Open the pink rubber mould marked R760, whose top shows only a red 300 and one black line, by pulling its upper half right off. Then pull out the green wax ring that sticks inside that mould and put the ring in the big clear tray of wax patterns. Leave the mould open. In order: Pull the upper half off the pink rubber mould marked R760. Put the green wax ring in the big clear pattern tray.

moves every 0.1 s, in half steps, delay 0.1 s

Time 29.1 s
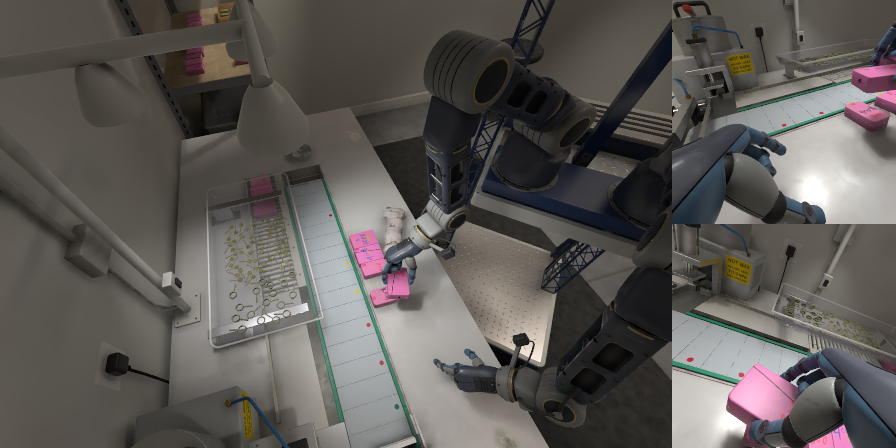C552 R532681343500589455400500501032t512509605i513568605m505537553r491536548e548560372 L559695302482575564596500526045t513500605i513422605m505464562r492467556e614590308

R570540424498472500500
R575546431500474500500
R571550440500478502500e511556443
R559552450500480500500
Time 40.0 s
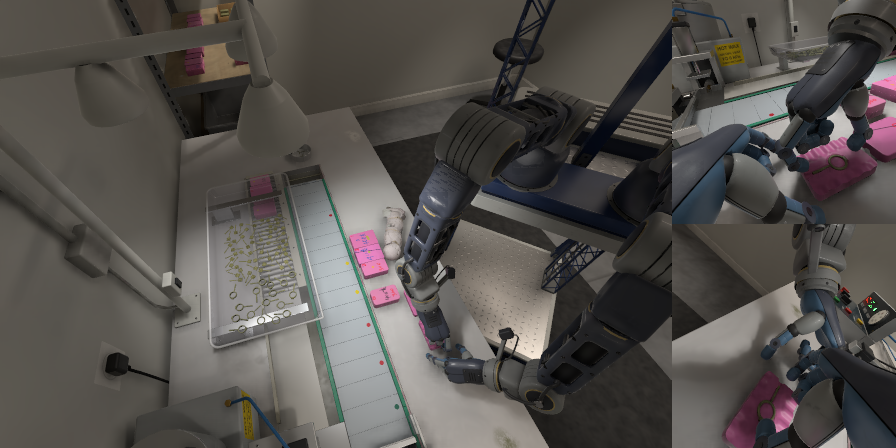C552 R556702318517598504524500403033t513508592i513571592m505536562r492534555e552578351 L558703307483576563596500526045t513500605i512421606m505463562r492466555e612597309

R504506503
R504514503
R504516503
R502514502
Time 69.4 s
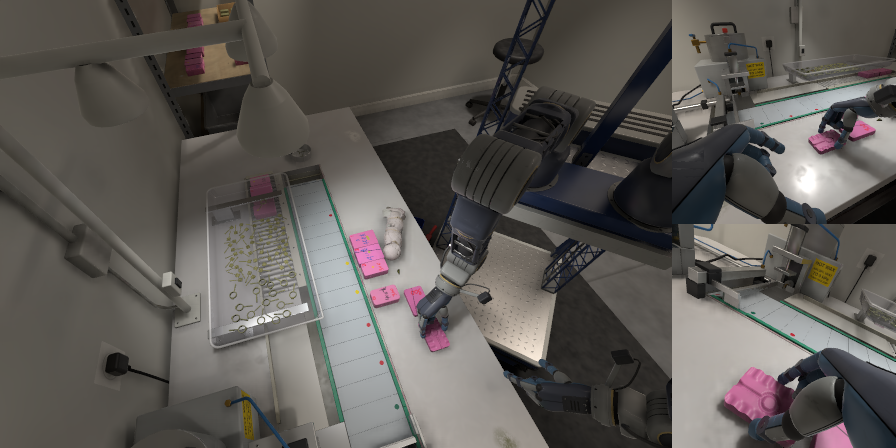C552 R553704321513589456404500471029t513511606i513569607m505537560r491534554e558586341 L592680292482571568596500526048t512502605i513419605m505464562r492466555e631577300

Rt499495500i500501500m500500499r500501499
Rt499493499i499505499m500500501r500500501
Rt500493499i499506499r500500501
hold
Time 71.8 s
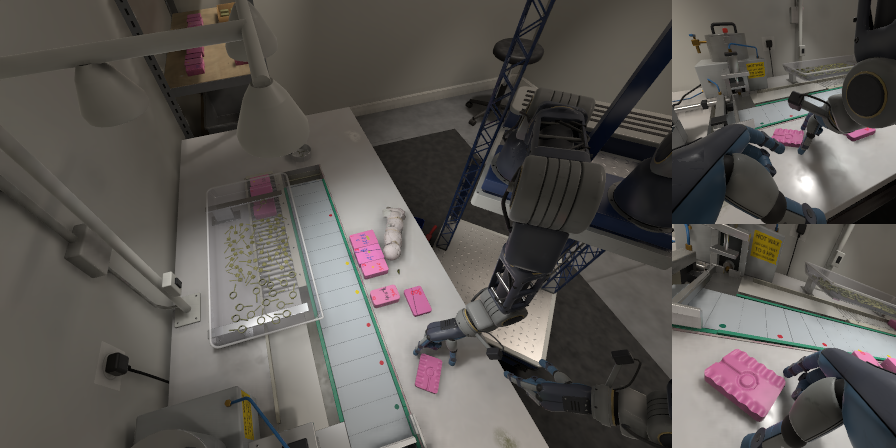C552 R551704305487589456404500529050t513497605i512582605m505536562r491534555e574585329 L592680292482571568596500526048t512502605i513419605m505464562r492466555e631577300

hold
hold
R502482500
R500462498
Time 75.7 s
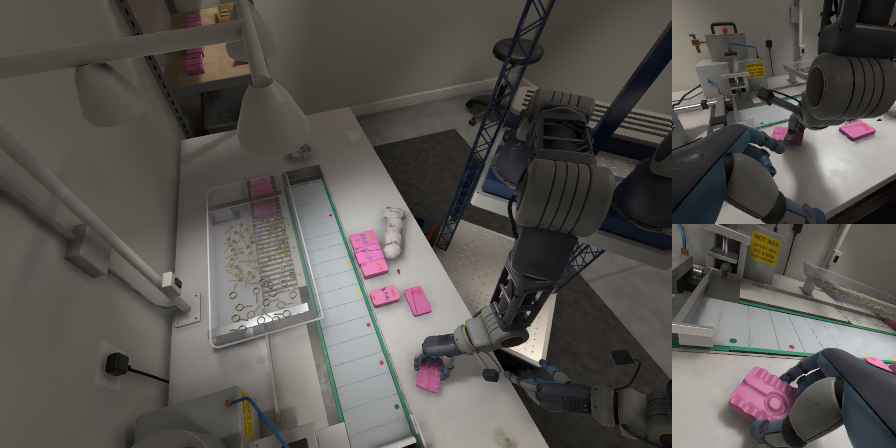C552 R546702297484589457407500536030t512509605i512567605m505537554r491535549e576585328 L592680292482571568596500526048t512502605i513419605m505464562r492466555e631577300

R476434550500508500500
R466440571500512500500
R459452584500514500500
R457462594502516500500
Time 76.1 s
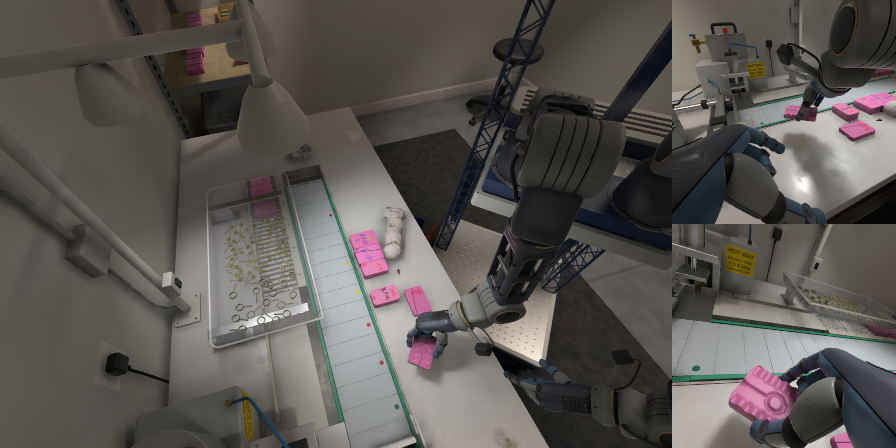C552 R541689309481589459409500542031t512509604i512567605m505538553r491536547e574571335 L592680292482571568596500526048t512502605i513419605m505464562r492466555e631577300

R461468596502516500500
R464474599500516500500
R468480602500516502500e462474548
R469486606500518502500e462480548
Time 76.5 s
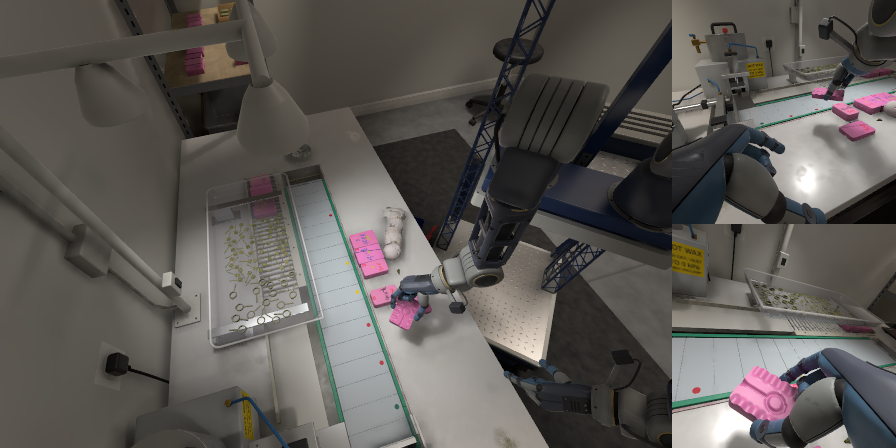C552 R531682332476589462416500554031t512509604i512567605m505538553r491536547e566562347 L592680292482571568596500526048t512502605i513419605m505464562r492466555e631577300

R471488606500518500500e464484546
R473492605500516500500
R475494605500516500500
R477496608500518500500
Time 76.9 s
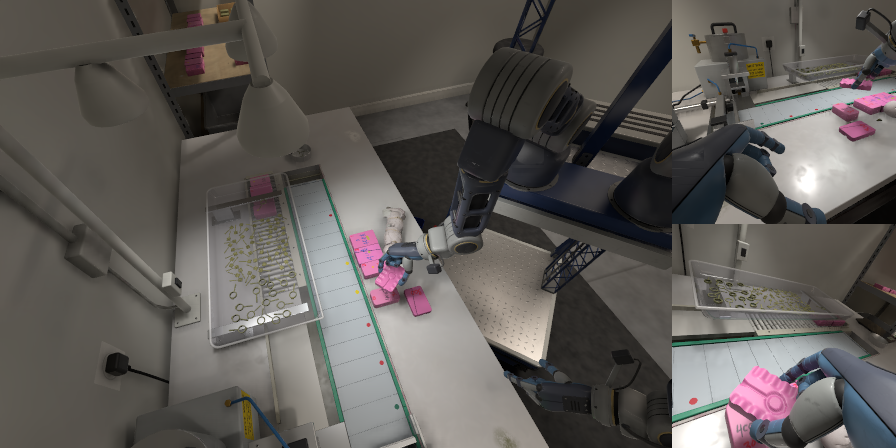C552 R526680352471589465422500563031t512509604i512567605m505538553r491536547e560560354 L592680292482571568596500526048t512502605i513419605m505464562r492466555e631577300

R479496608500518500500
R479498608500516500500
R479500608500516500500
R479502608500518500500
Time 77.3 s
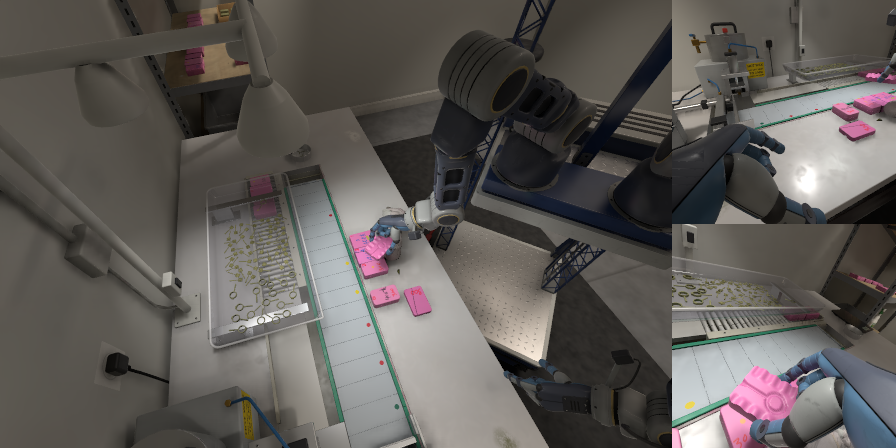C552 R521679375467589468431500572031t512509604i512567605m505538553r491536547e552559366 L592680292482571568596500526048t512502605i513419605m505464562r492466555e631577300

R481502608500518500500
R481502606500516500500
R483504609500516500500
R483506609502516500500
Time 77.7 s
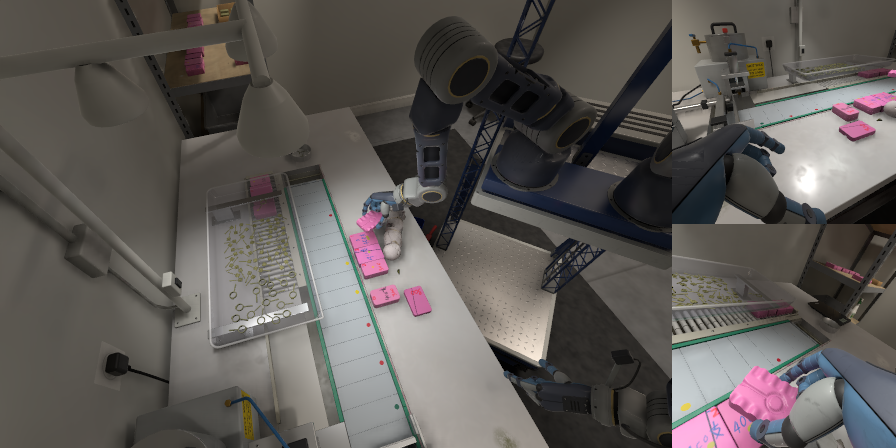C552 R517679398464589473440500580031t512509604i512567605m505538553r491536547e544560380 L592680292482571568596500526048t512502605i513419605m505464562r492466555e631577300

R485508609502518500500
R485510607500518500500
R487512608500516500500
R489516608500516500500
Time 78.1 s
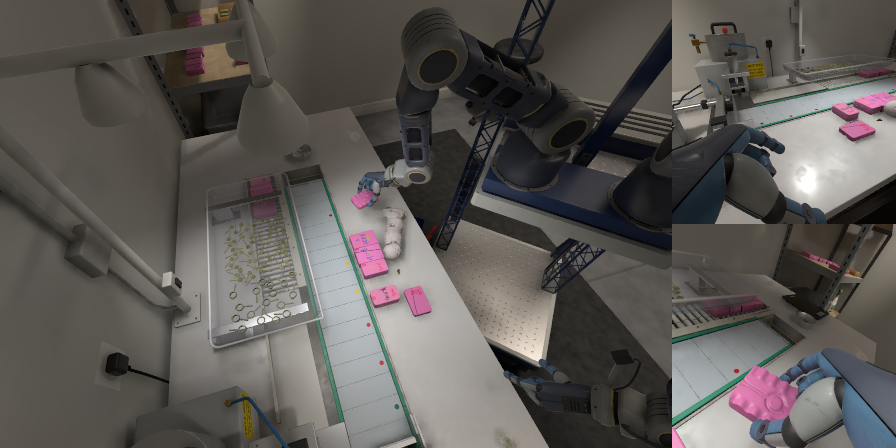C552 R513681425460589479452500588031t512509604i512567605m505538553r491536547e538563399 L592680292482571568596500526048t512502605i513419605m505464562r492466555e631577300

R491520606500516500500
R496526605500516500500
R500532604500516500500
R504538603500516502500
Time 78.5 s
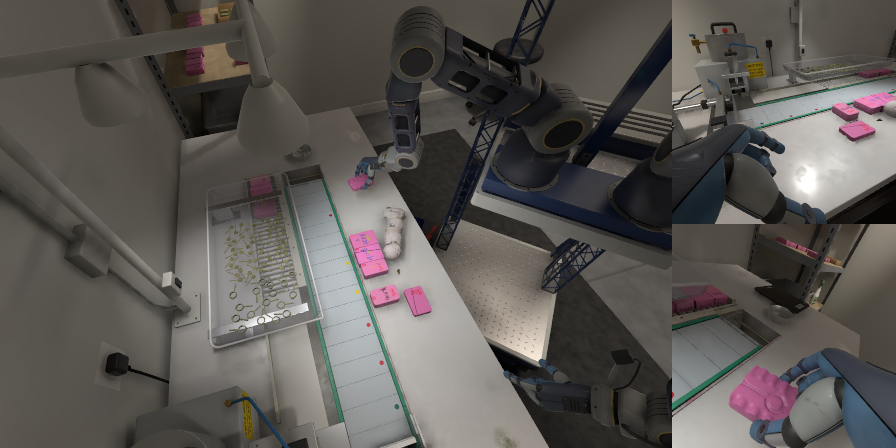C552 R512686445458589483462500592031t512509604i512567605m505538553r491536547e536567411 L592680292482571568596500526048t512502605i513419605m505464562r492466555e631577300

R507544599500514502500
R509550587500514500500
R509554571500512500500
R506550542
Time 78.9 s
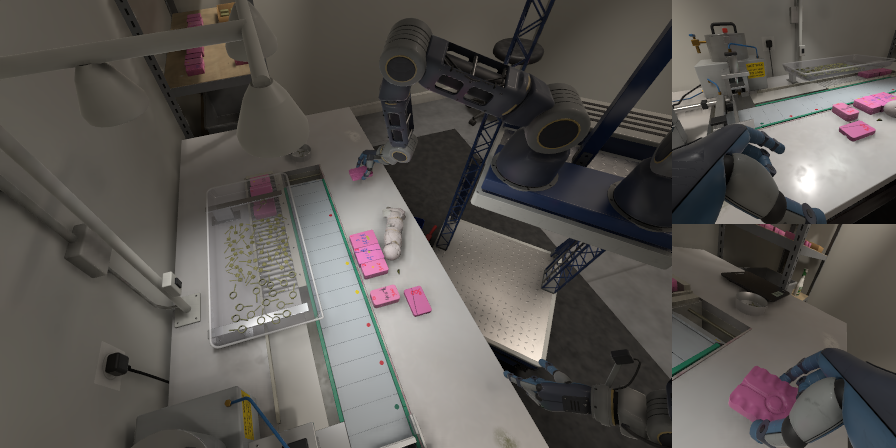C552 R514696464457589487472500596031t512509604i512567605m505538553r491536547e534577426 L592680292482571568596500526048t512502605i513419605m505464562r492466555e631577300

R503544517
R502534502
R502522500
R502510502
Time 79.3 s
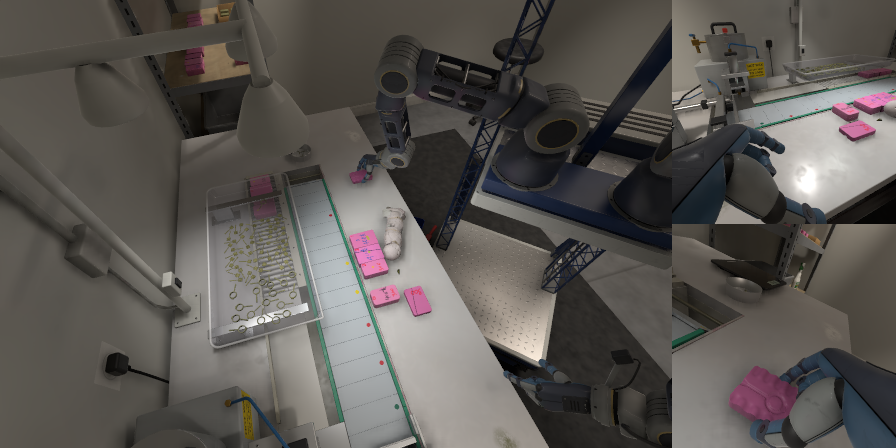C552 R514704468456589488473500596031t512509604i512567605m505538553r491536547e532587431 L592680292482571568596500526048t512502605i513419605m505464562r492466555e631577300

hold
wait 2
Rt500507500i501493500
Rt501500500i500499500
Rt500498500i500502500
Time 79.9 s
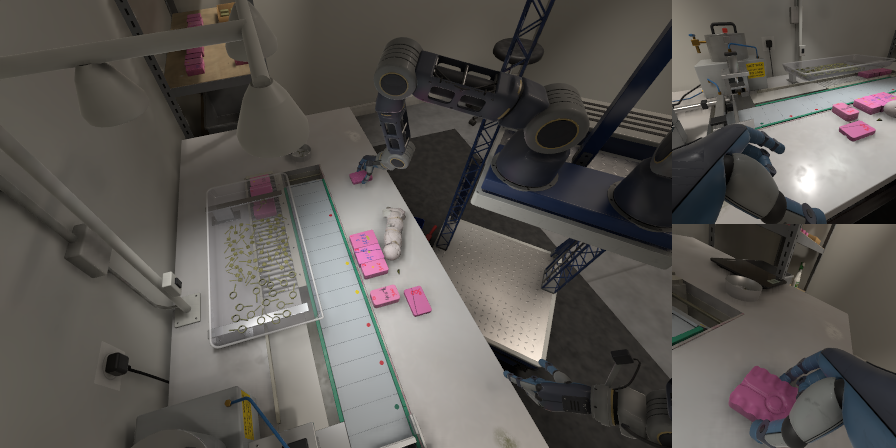C552 R514705468456589488473500596031t512509604i512568605m505538553r491536547e532588431 L592680292482571568596500526048t512502605i513419605m505464562r492466555e631577300

Rt500496500i500504500
Rt500491500i500510500m500499502r500499502
Rt500488500i500513500m500500505r500499504
R502502500t500492500i500508500m500500505r500498505
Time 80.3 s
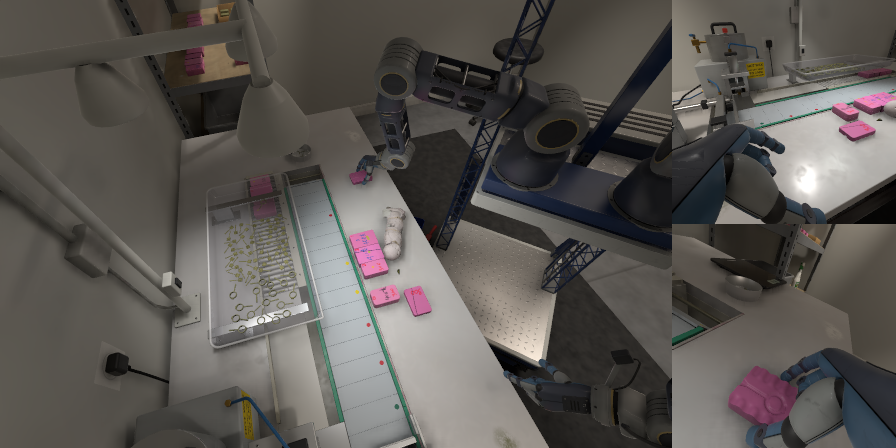C552 R514705468456589488473500596046t512499605i512579606m505537555r492535549e532588431 L592680292482571568596500526048t512502605i513419605m505464562r492466555e631577300

Rt500497500m500500505r500499505
Rt500501500m500500505r500500504
Rr500500503
R504492503m500500502
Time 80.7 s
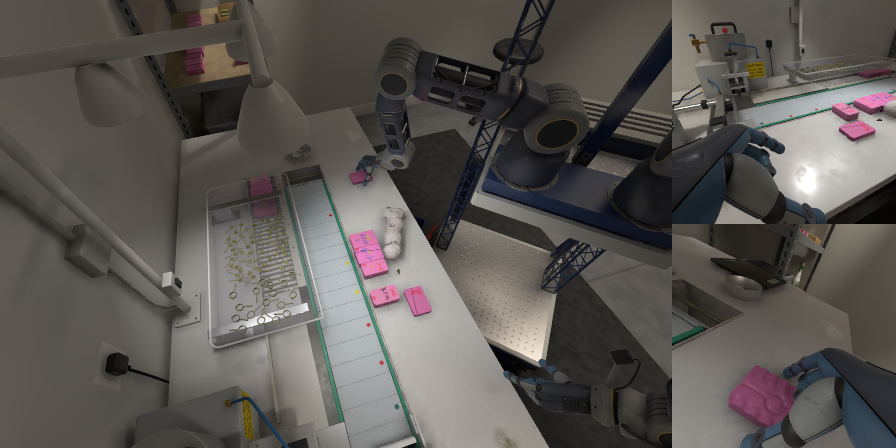C552 R514705468456589488473500596050t512497605i512582606m505537561r492534555e532588431 L592680292482571568596500526048t512502605i513419605m505464562r492466555e631577300

R507476503
R513458505
R519446506499500504500
R523438507498500508500
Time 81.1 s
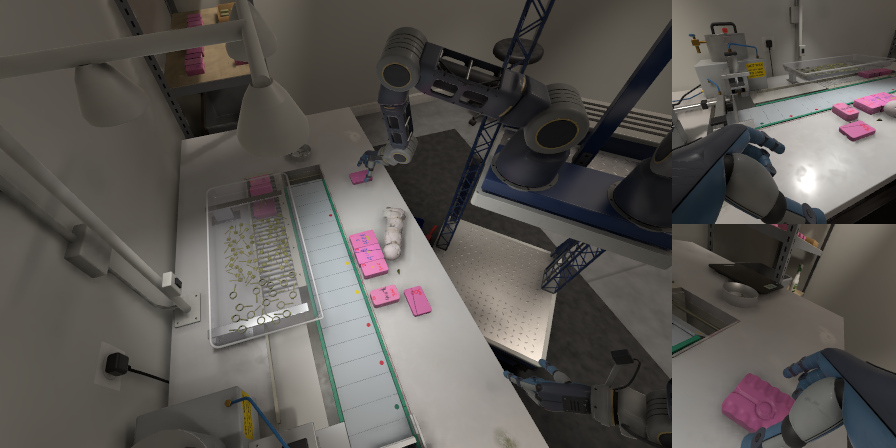C552 R516698469456589488473500596050t512497605i512582606m505537562r492534555e533583431 L592680292482571568596500526048t512502605i513419605m505464562r492466555e631577300

R531432508496500511500
R535432511495500515500
R537434511495500517500
R533442510495500517500
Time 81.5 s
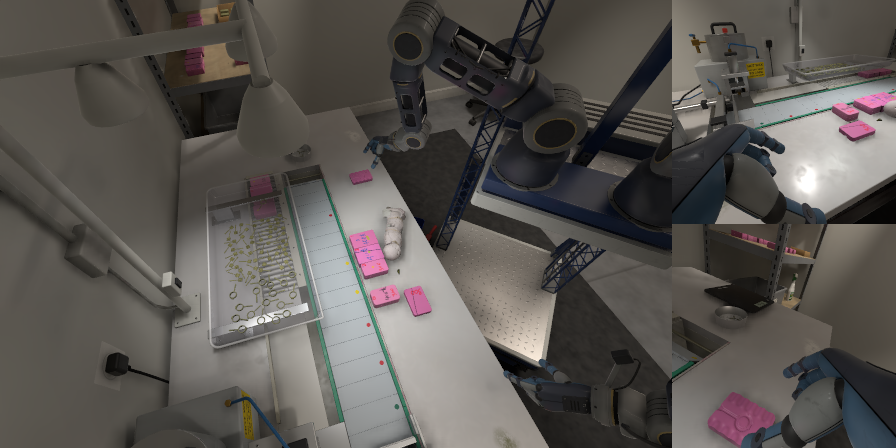C552 R522683470447584486473499596050t512497605i512582606m505537562r492534555e540570436 L592680292482571568596500526048t512502605i513419605m505464562r492466555e631577300

R525456509495500513500
R515476505497500507500
R506490503
hold
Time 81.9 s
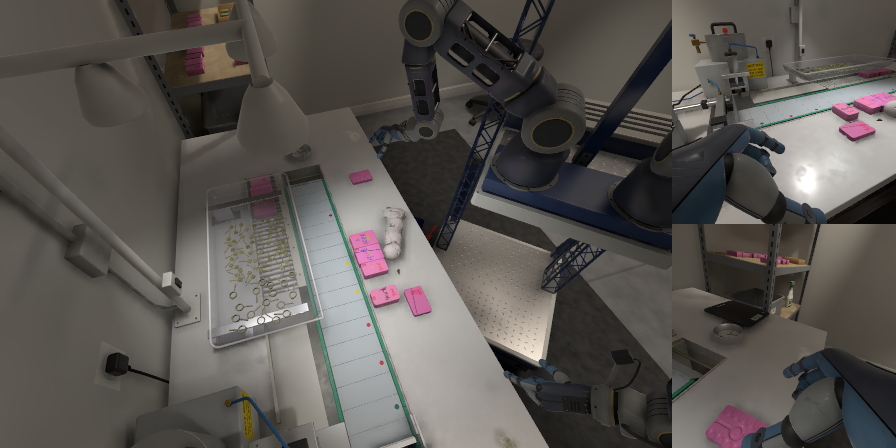C552 R526675471441579484474500596050t512497605i512582606m505537562r492534555e546563441 L592680292482571568596500526048t512502605i513419605m505464562r492466555e631577300

R502502502
hold
hold
hold
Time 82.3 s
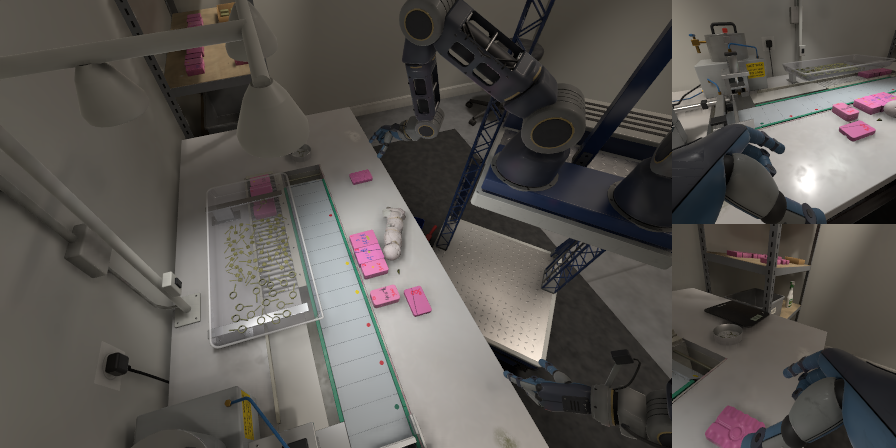C552 R526675472441579484473500596050t512497605i512582606m505537562r492534555e546563441 L592680292482571568596500526048t512502605i513419605m505464562r492466555e631577300

hold
hold
hold
hold
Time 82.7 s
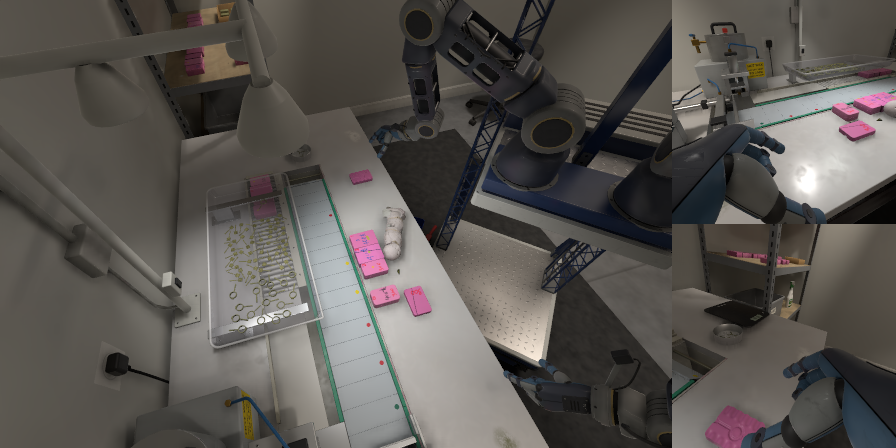C552 R526675472441579484473500596050t512497605i512582606m505537562r492534555e546563441 L592680292482571568596500526048t512502605i513419605m505464562r492466555e631577300

done
